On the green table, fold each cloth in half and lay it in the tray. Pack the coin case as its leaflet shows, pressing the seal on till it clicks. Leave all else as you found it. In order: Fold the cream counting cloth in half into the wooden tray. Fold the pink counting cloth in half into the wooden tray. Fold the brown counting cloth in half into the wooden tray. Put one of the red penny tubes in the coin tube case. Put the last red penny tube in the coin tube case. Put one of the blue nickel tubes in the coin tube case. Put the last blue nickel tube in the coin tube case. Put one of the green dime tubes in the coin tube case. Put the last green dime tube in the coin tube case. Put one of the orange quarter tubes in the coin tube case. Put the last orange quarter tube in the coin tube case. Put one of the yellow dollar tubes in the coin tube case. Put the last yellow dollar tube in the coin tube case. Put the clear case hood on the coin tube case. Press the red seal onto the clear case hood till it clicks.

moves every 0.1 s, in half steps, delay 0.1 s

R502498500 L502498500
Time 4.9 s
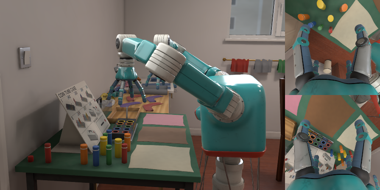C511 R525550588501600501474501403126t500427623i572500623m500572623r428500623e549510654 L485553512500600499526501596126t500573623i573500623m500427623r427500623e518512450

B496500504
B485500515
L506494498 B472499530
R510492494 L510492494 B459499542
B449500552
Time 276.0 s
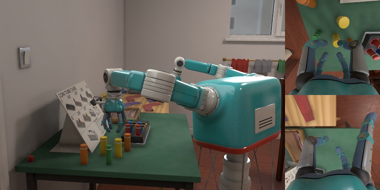C511 R551581706481597515557524422030t500478623i590500614m500522623r404500608e632543689 L472586517500600501440499580038t500525623i526500623m500474623r475500623e515531459

L488518446e526508484
L494510470500500502500
hold
hold
hold
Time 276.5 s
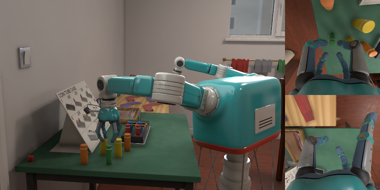C511 R551581706481597515557524422030t500478623i590500614m500522623r404500608e632543689 L469591505500600500440500580038t500525623i526500623m500474623r475500623e521532456

hold
hold
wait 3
L498508498
L498520498
L498534498500502500500
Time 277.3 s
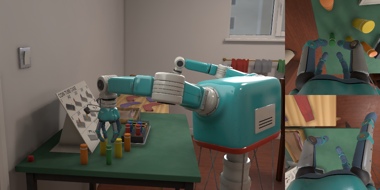C511 R551581706481597515557524422030t500478623i590500614m500522623r404500608e632543689 L469591506500600500440500580038t500525623i526500623m500474623r475500623e521532456

L500540500
L500536500
L502526498
L502512498
L500502500
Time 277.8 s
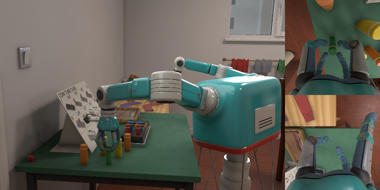C511 R551581706481597515557524422030t500478623i590500614m500522623r404500608e632543689 L469601505500600500441500581038t500525623i526500623m500474623r475500623e519532457

hold
hold
Lt500496500i496500500m500505500r505500500
Lr506500500
Lt500496500i496500500m500506500
Lt500496500i495500500m500506499r506500499
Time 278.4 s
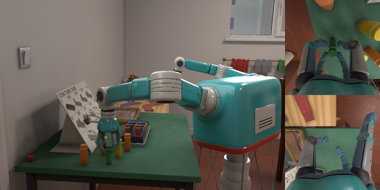C511 R551581706481597515557524422030t500478623i590500614m500522623r404500608e632543689 L468602506500600500441500581032t500523623i523500623m500477623r478500624e519532457

Lt500496500m500506499r506500499
Lt500496500i495500500m500505500r505500500
Lt500496500i495500500m500505500r505500500
Lt500496500i495500500m500504500r505500500
Lt500499500i499500500m500501500r501500500
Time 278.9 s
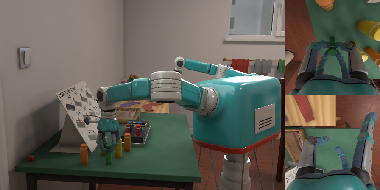C511 R551581706481597515557524422030t500478623i590500614m500522623r404500608e632543689 L468601506500600500441500581020t500517623i518500623m500484623r484500623e519532457

Lt500495497i491500495m500509495r510500495
Lt500489494i483500491m500518490r518500490
Lt500485491i477500486m500523485r523500485
Li479500487m500522487r522500486
hold
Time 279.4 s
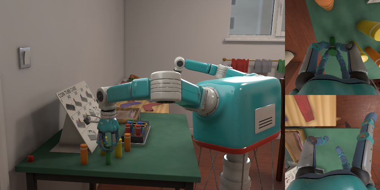C511 R551581706481597515557524422030t500478623i590500614m500522623r404500608e632543689 L468602505500600500441500581016t500516622i516500623m500486622r486500623e519532457

Li479500488r521500487
hold
hold
L502474500
L502448500502500498500e508506494
L504420502e510506494
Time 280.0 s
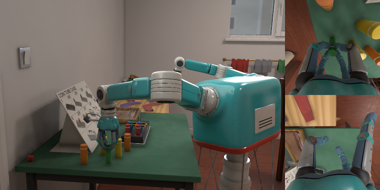C511 R551581706481597515557524422030t500478623i590500614m500522623r404500608e632543689 L469598506500600500441500581016t500515622i516500622m500486622r486500623e519531457

L510404506e506500498
L520412518
L528430532500498500500
L538452556
L545468576e462500520
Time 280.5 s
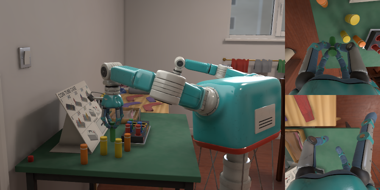C511 R551581706481597515557524422030t500478623i590500614m500522623r404500608e632543689 L473578511500600501440499580016t500515622i516500622m500486622r486500623e521532456

L547478590
L543482594500498500500
L539484594
L535486592500498498500
L533488592
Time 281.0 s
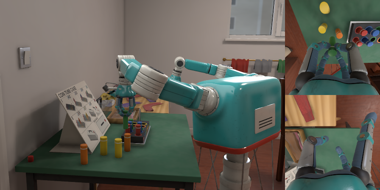C511 R551581706481597515557524422030t500478623i590500614m500522623r404500608e632543689 L484573536500600500440500580016t500515622i516500622m500486622r486500623e507529466

L533490592
L531492592500498500500
L529494592
L527498596502498500500
L527502600502498500500e457492602
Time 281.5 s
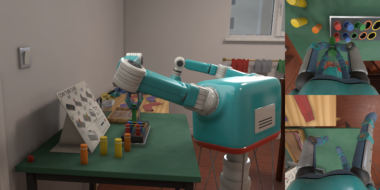C511 R551581706481597515557524422030t500478623i590500614m500522623r404500608e632543689 L492571561500600500439500579016t500515622i516500622m500486622r486500623e490526487

L527508596e467490600
L525518584
L521542566500498500500
L516562548
L510564526
